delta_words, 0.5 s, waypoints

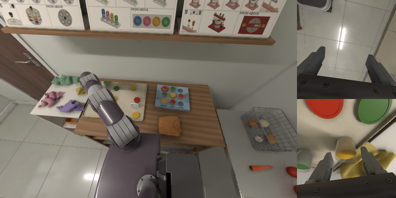R -501 787 613, -25 92 29, -76 0 -65, 64. L -410 651 -474, 0 100 0, -7 0 -100, 94. Base. Head -86 57. Camera 842, 0 84 54, 100 0 0

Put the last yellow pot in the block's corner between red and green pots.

R left 2 down 7 away 3 tipaway 0 L right 1 E501500
